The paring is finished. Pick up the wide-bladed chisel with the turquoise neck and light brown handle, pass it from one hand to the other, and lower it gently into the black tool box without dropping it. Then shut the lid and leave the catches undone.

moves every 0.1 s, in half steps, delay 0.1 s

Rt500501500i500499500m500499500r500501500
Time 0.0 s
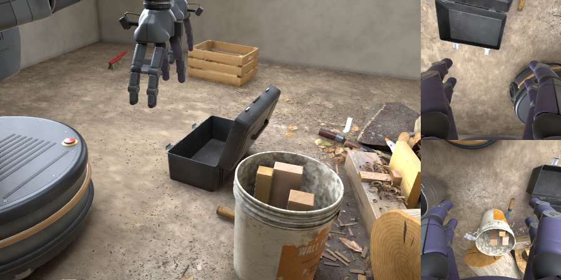C528 R475576454500600500530500595151t522413676i522587676m478587676r478413676e417524364 L476582557500600500470500405151t522588676i522412676m478412676r478588676e381492599

R505508503501500498500t500509500i500491500m500491500r500509500 L500500500500496500500
R513520509503502495500t500512500i500488500m500488500r500512500 L500500500500490500500
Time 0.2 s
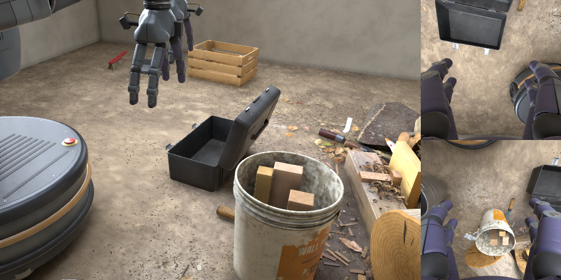C528 R475576455500600500530500595151t522414676i522586676m478586676r478414676e417524364 L476582557500600500470500405151t522588676i522412676m478412676r478588676e381492599

R523542519504506491500t500511500i500489500m500489500r500511500 L500500500500480500500
R535562530505508486500t500507499i500490499m500490499r500510499 L500500500500468500500
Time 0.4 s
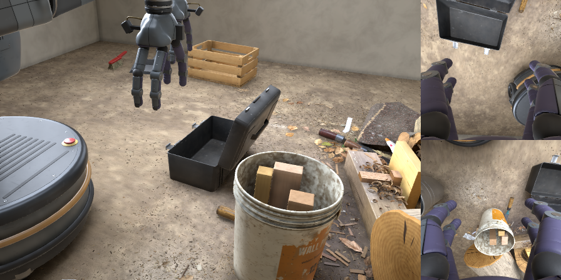C528 R477579456503600501531498595135t522423676i522577676m478577676r478423676e417525364 L476582557500600500475500403151t522588676i522412676m478412676r478588676e381492599

R544576536508508483500t500505500i500489500m500489500r500511500 L500500500500456500500
R549584537510510481500t500505500i500489500m500489500r500511500 L500498500500446500500
